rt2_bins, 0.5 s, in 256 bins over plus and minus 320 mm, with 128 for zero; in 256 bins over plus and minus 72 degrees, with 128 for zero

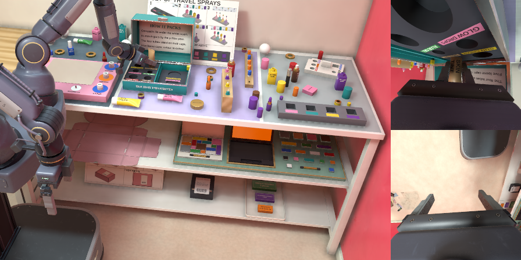R 311 -309 927, 0 0 -100, 0 100 0, 110. L 399 585 846, 59 57 -58, -70 71 -1, 27. Base. Camera 693 -1064 1749, -4 79 -61, 100 8 5

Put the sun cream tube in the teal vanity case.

0 128 128 128 128 128 128 0 128 128 128 128 128 128 158 128 128 128
